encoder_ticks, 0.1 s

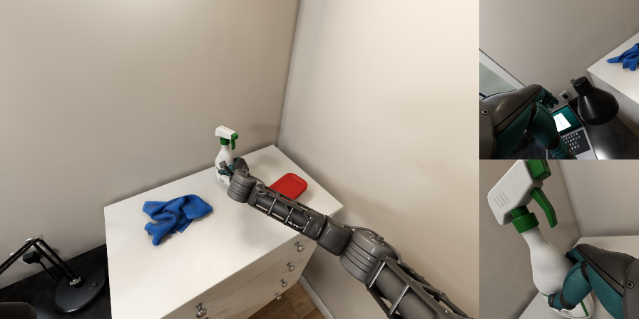R joints 45 33 -46 83 -2 -64 131, 761 -278 288, 76 29 -58, 35 -94 -1, 50, tips 15 19 124, 21 83 125, 4 84 125, -13 83 122. L joints -8 79 36 122 79 -86 25, 446 434 474, 0 0 -100, -100 0 0, 96, tips 15 12 123, 21 -106 124, 4 -106 125, -13 -107 122. Torso joints 497. Base. Head -30 41. Camera 233 -41 839, 65 -37 -66, -49 -87 0
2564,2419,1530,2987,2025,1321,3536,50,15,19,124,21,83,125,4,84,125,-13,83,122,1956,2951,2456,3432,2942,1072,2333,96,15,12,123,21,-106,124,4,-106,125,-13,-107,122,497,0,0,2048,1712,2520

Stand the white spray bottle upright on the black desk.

2570,2421,1535,2994,2034,1312,3527,35,19,59,109,20,57,120,4,70,122,-13,77,121,1956,2952,2456,3432,2942,1073,2334,96,15,12,123,21,-106,124,4,-106,125,-13,-107,122,497,0,0,2048,1713,2520
